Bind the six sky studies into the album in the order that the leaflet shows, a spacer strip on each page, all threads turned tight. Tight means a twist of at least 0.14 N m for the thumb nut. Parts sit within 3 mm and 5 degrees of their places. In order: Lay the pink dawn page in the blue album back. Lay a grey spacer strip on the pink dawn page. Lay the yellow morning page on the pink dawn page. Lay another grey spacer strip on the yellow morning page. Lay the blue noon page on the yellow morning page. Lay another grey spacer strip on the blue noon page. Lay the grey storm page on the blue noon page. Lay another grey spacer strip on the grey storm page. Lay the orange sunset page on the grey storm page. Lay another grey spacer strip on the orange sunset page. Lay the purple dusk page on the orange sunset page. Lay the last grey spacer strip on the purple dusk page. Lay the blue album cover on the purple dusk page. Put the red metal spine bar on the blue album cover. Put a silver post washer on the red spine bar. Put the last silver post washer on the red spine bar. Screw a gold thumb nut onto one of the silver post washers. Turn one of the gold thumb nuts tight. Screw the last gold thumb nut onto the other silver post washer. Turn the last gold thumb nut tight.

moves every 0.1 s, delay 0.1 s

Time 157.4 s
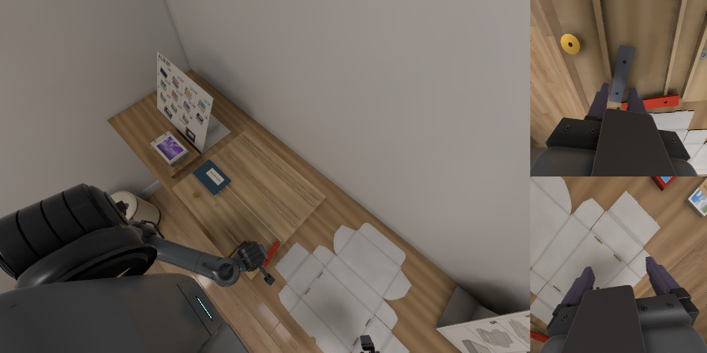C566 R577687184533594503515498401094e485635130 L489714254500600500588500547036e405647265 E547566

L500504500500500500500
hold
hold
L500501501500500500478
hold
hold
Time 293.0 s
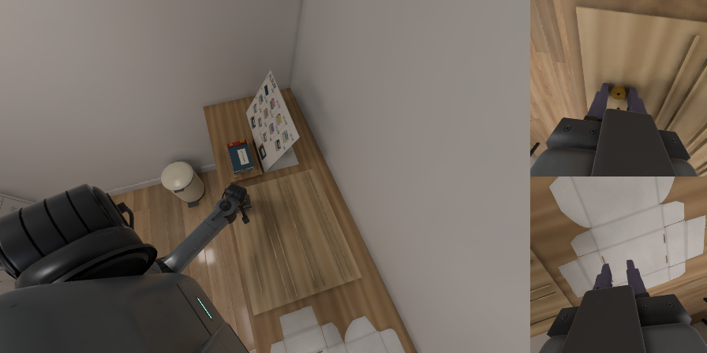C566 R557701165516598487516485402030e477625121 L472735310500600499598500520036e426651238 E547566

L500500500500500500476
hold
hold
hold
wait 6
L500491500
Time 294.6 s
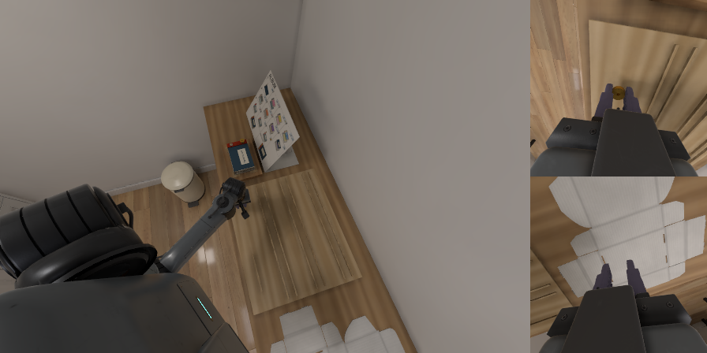C566 R557701165516598487516485402030e477625121 L471723313501600500597500526022e424651239 E547566

L489480561500483501500
L489481563500481500500
L488482563500480500500
L488482563500481500500
L487486564501482500500
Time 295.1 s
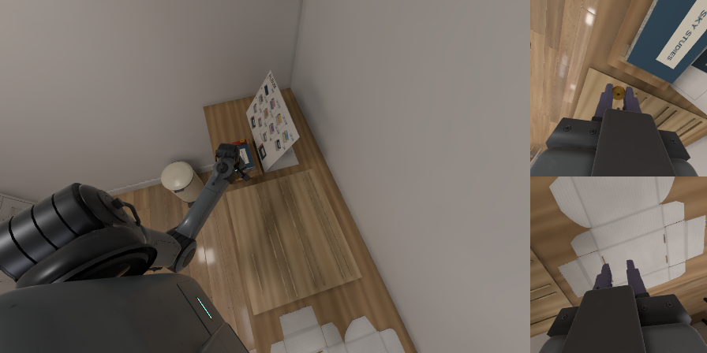C566 R557701165516598487516485402030e477625121 L465712345501600499583500556022e435654261 E547566

L486491563501482501500
L486495562501485501500
L486498560501488500500
L488500549
L491501535500498500500
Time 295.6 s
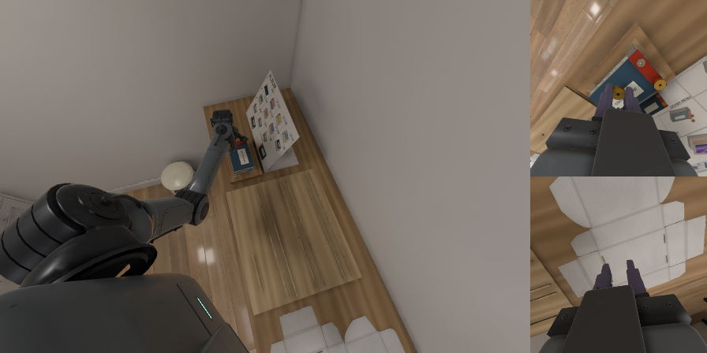C566 R557701166516598488516485402030e477625121 L458708380500600499562500579022e443647292 E547566

L495503521
L498503511
L499502504
hold
L500500500
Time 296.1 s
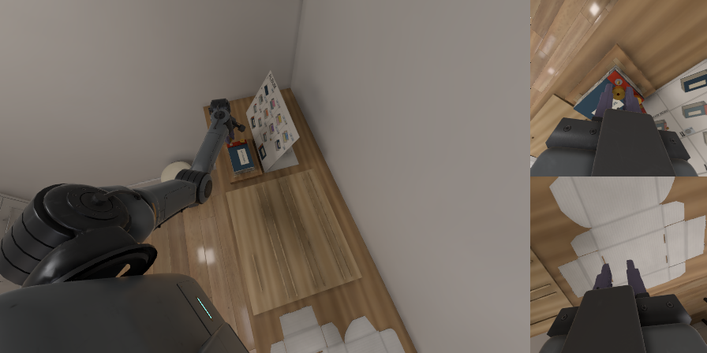C566 R557701165516598487516485402030e477625121 L455708391500600499560500580022e445641303 E547566

hold
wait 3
L500509500501500500500
L500517500
L501515499
L501509500
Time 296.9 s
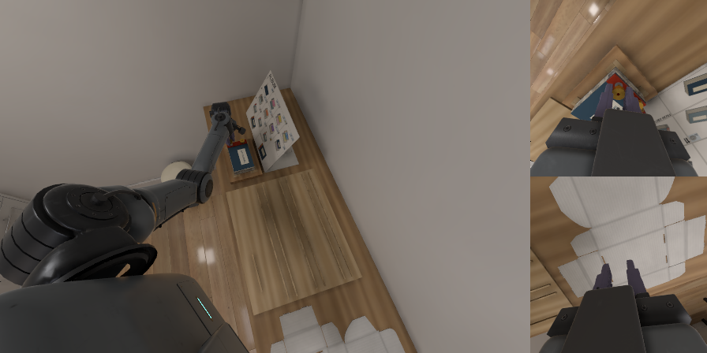C566 R557701165516598487516485402030e477625121 L455713391500600500560500580022e445641304 E547566

L500507500
L499506500
L500504500
hold
hold
L500501501500524500500
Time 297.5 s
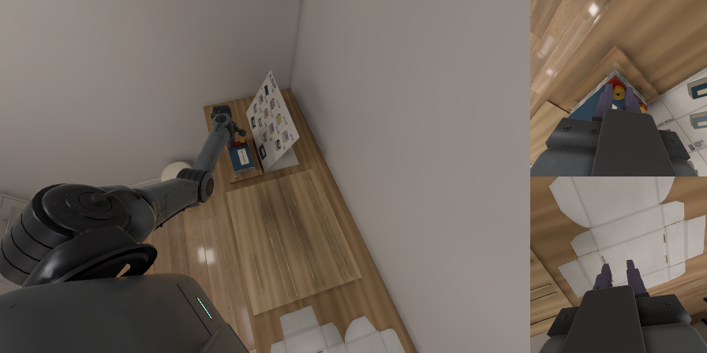C566 R557701165516598487516485402030e477625121 L455716391500600500560500580022e446641304 E547566

L500501501500548500500
L500500501501556500500
L500500501501557500500
L500501501500557500500
L500501501500557500500
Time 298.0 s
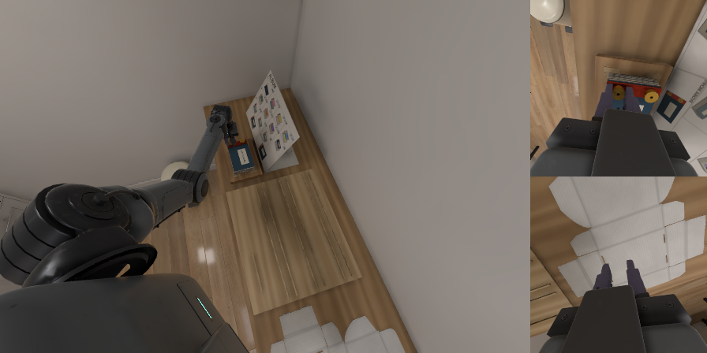C566 R557701165516598487516485402030e477625121 L455716391500600500597500524022e441641304 E547566

L500500501501558500500
L500500500501558500500
L500501500500557500500
L500501500500557500500
L500500500501557500500
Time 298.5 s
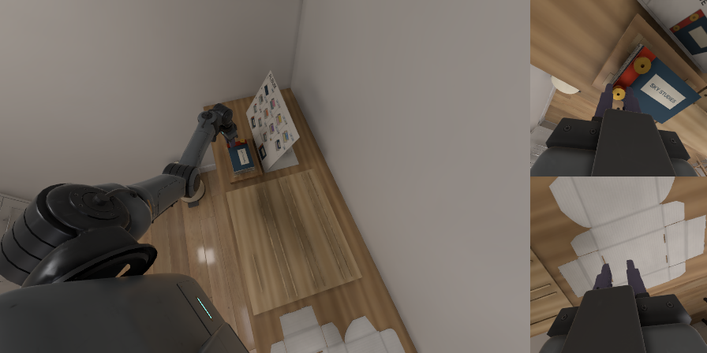C566 R557701165516598487516485402030e477625121 L455716391501600500567500426022e435639308 E547566

L501500500501557500500
L501501500500557501500
L500501500500557500500
L500500500500557500500
L500500500500557500500
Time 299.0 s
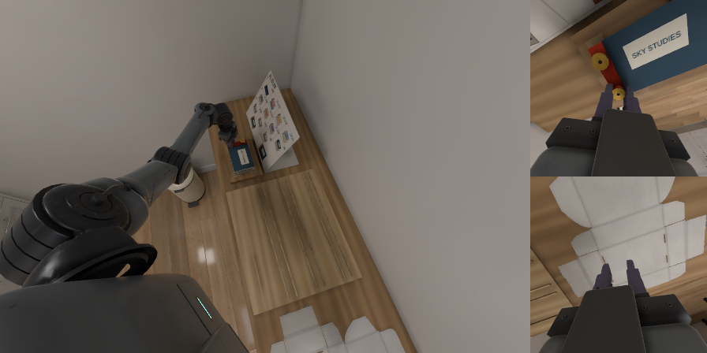C566 R557701166516598488516485402030e477625121 L455716391500600500466500406022e429631317 E547566

L500500500500556500500
L500501500500556500500
L500500500500557500500
L500500500501556500500
L500500500500556500500
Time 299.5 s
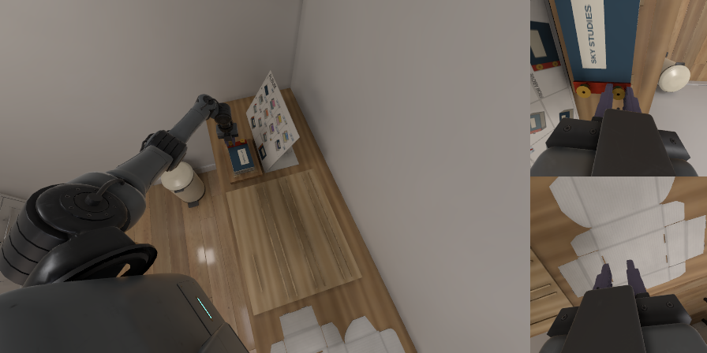C566 R557701166516598487516485402030e477625121 L455716391500600499401500486022e427623324 E547566

L500501500500552500510
L500501500500532500509
L500501500500511500500
hold
hold
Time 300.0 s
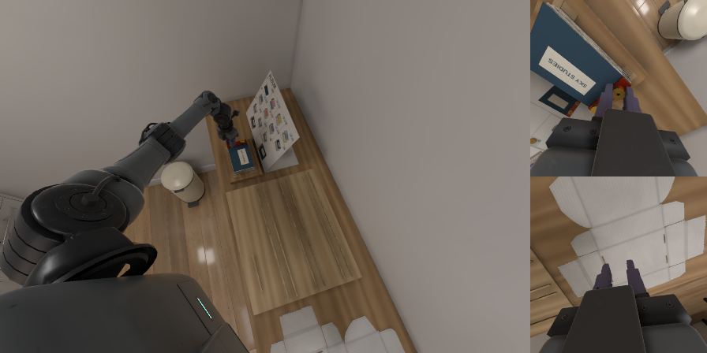C566 R557701166516598487516485402030e477625121 L455716391500600500423500564022e427620327 E547566

hold
L500500500
L500499500500500500500
hold
hold
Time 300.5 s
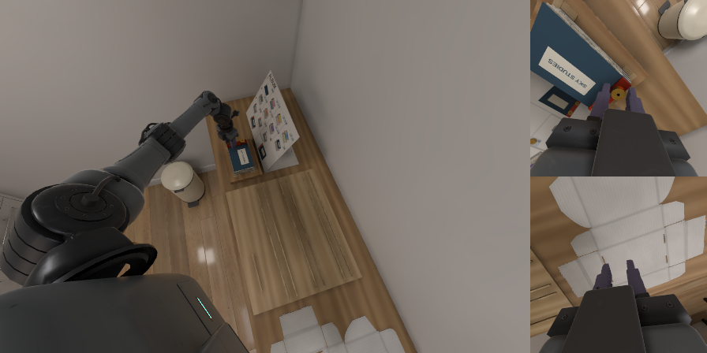C566 R557701165516598487516485402030e477625121 L455716391500600500423500563031e427620327 E547566

L500500501500475500500e500507495
L500500501500451500500
L500501499500443500500
L501500500500442500500
L501500500500442500500
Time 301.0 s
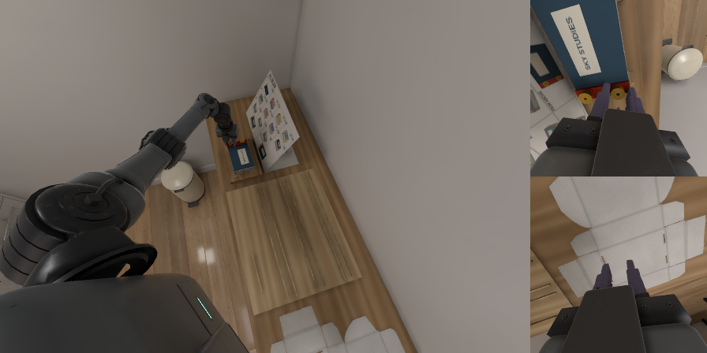C566 R557700165516598487516485402030e477625121 L455716391500600500400500499031e427623325 E547566

L500500500500442501500e503513488
L500501500500443501500
L500501499500443500500
L500500500500442500500
L499500501500442500500e508516483
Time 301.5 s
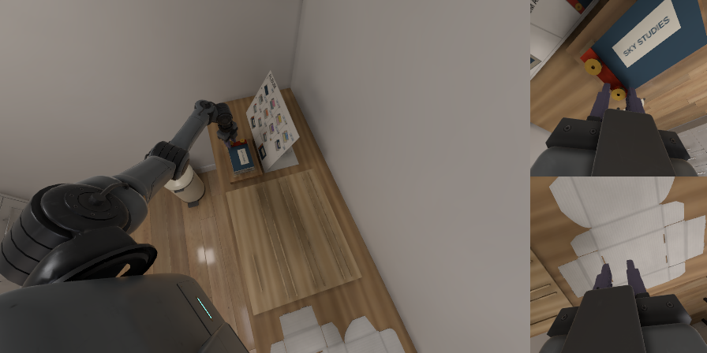C566 R557701165516598487516485402030e477625121 L455716391500600500446500416031e429629319 E547566

L500500500500443500500
L500501499500443501500
L500500500500443501500
L500500501501443500500
L500500500501443500500
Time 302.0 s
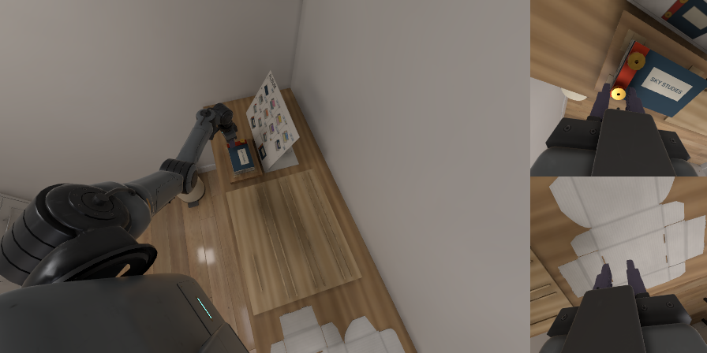C566 R557701166516598487516485402030e477625121 L455716391501600500561499420031e434637310 E547566

L501500500500443501500
L501500500500443501500
L500500501500443500500
L499500500500443500500
L500500500500443501500
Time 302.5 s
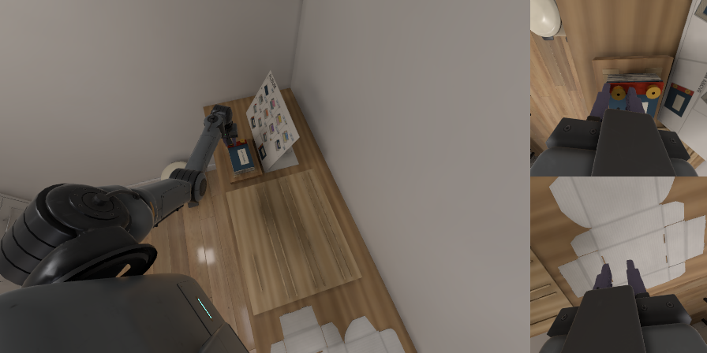C566 R557701165516598487516485402030e477625121 L455716391501600500600499508031e440641304 E547566

L501500500500443501500
L500500500500443501500
L500500501500442500500
L500500501500442500500
L500500500500443501500
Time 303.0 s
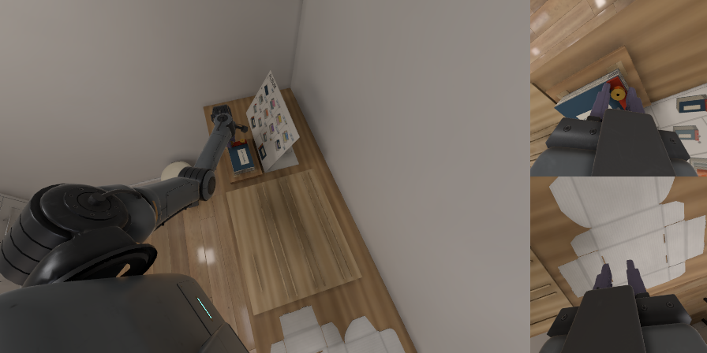C566 R557701165516598487516485402030e477625121 L455717391501600500527500596031e448640305 E547566

L500500500500443501500
L500500500500443501500
L500499500500443501500e514487512
L500499500500443500500
L500500499500443500500
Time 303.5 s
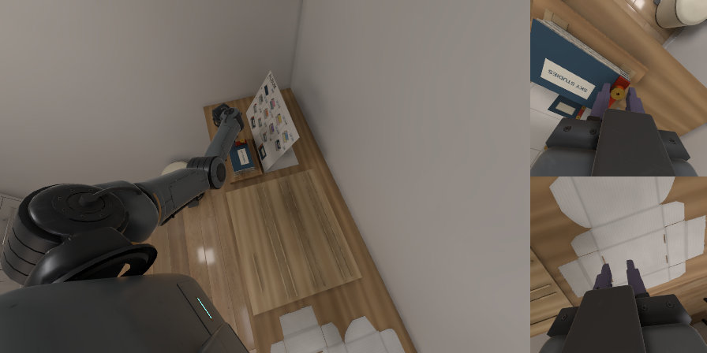C566 R557701166516598487516485402030e477625121 L455716391500600500426500568031e456633311 E547566

L500500500499443500500
L500500500499447501481
L500499501500467501500
L501500500
hold
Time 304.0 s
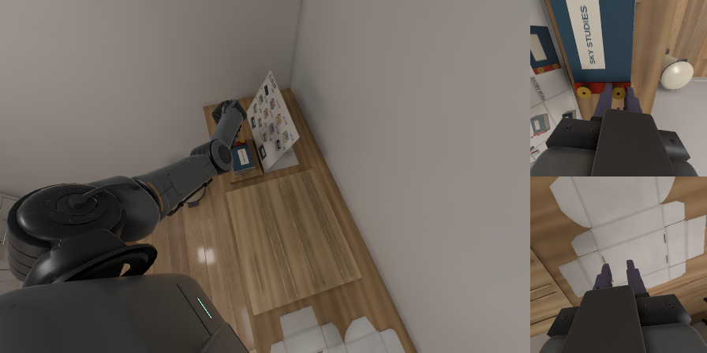C566 R557701166516598487516485402030e477625121 L455716391500600500401500490023e461625318 E547566

hold
hold
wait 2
L500501499500524500500e496508493
L500501499500549500500
L500501499500558500500
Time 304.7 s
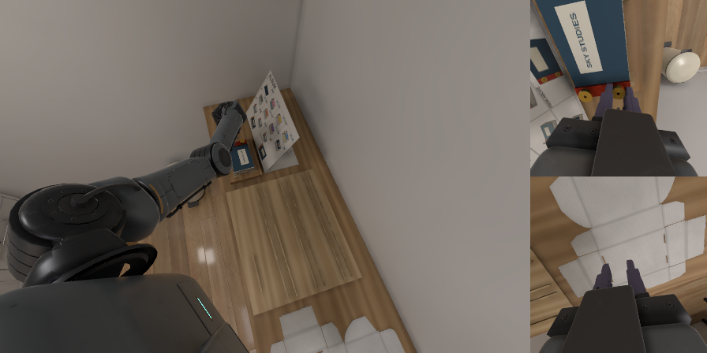C566 R557701165516598487516485402030e477625121 L455716391500600500401500515022e461627316 E547566

L499501500500558500500e487518486
L499501500500558500500
L499501500500559500500
L499501500500559500500
L499501500500559500500
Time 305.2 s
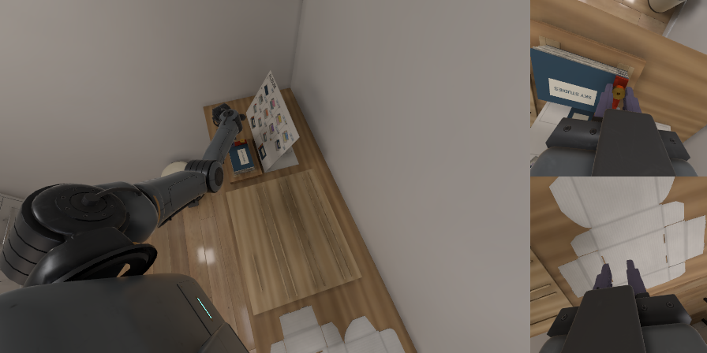C566 R557701165516598487516485402030e477625121 L455716391500600500469500595022e454635309 E547566

L499501500500558501500
L499501500501558500500
L499501501501559500500
L499501501500559500500
L499501501500558500500
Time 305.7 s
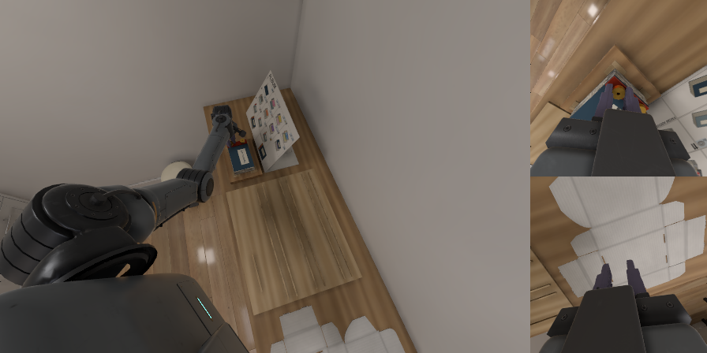C566 R557701165516598487516485402030e477625121 L455716391500600500571500570022e446641304 E547566

L499501501501558500500
L499501501501559500500
L500501501501559500500
L500501501501558500500
L500501501500558500500
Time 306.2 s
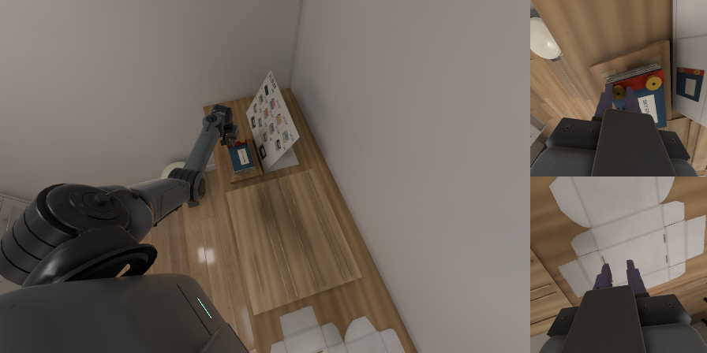C566 R557701165516598487516485402030e477625121 L455716391500600500595500468022e439641304 E547566

L500501501500559500500e485490515
L500501501501559500500
L501501501501559500500
L501501501500559500500
L501501501500559500500
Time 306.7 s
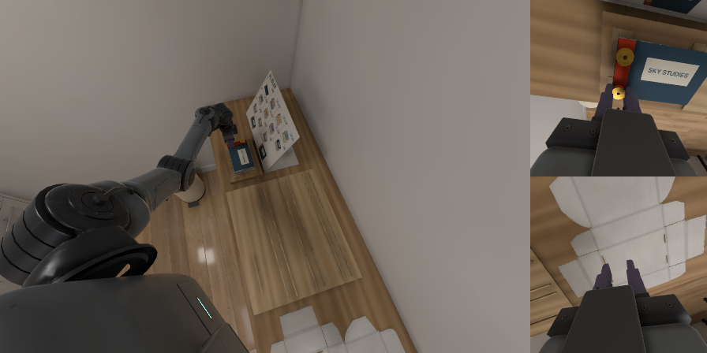C566 R557701166516598488516485402030e477625121 L455716391500600500525500403022e432636312 E547566

L501501500501558500500
L501501500500558500500
L501501500500558500500
L501501500500558500500
L500501499500558500500e498490509
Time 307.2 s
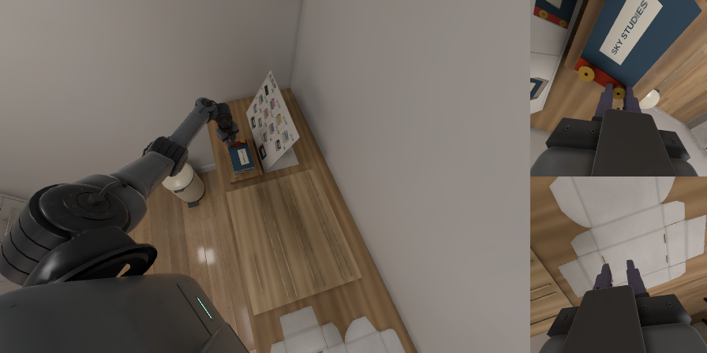C566 R557701166516598488516485402030e477625121 L455716391500600500425500434022e428627321 E547566

L500501499500558500500
L500501499500557500500
L500501499500557500500
L500501499500554500510
L499501499500533500509
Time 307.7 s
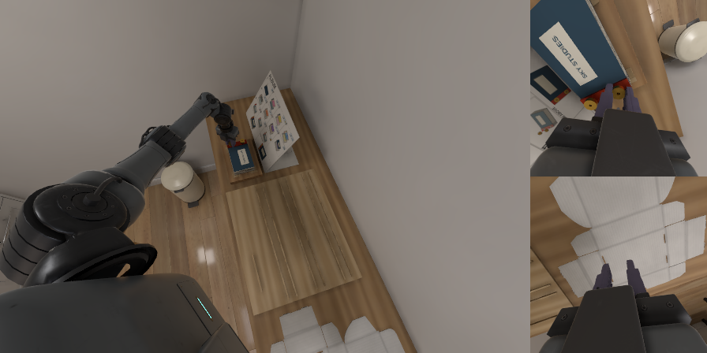C566 R557701166516598488516485402030e477625121 L455716391500600500407500538022e427621326 E547566

L499501499500511500500
hold
L500500500
hold
L501499501500500500500
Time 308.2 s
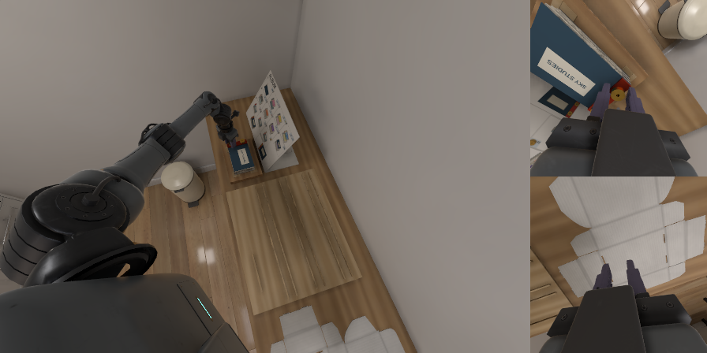C566 R557701165516598487516485402030e477625121 L455717391500600500423500563031e427620327 E547566

hold
hold
L500500500500475500500
L500500500500451500500e501509493
L500501500500443500500
